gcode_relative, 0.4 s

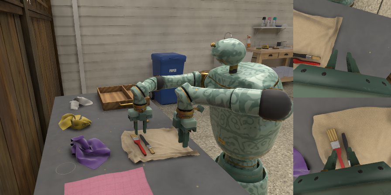R 614 -67 57, 0 1 -100, -100 0 0, 33. L 499 158 102, 0 0 -100, 2 100 0, 27. Base. Camera 886 816 563, -31 -89 -33, -94 33 0

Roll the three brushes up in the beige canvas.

T1 G91 G1 X-29.2 Y-73.7 Z1.5
